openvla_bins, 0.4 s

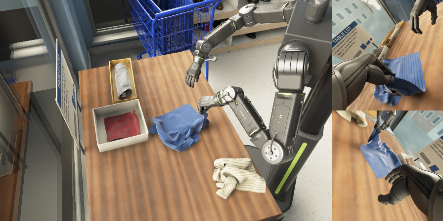R 157 -152 1504, 1 70 71, -54 60 -59, 42, tips 12 12 104, 17 67 106, 3 67 105, -10 67 102, -23 69 92. L 181 -3 1310, -11 62 77, 91 37 -17, 0, tips 14 -32 106, 19 -43 106, 4 -42 107, -11 -38 102, -24 -40 92. Base. Camera 1906, -3 -67 -74

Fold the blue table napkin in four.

114 151 117 130 120 117 134 128 128 128 128 128 128 128 128 128 128 128 128 128 128 128 142 144 115 130 132 139 0 128 128 128 128 128 128 128 128 128 128 128 128 128 128 128 128 128 128
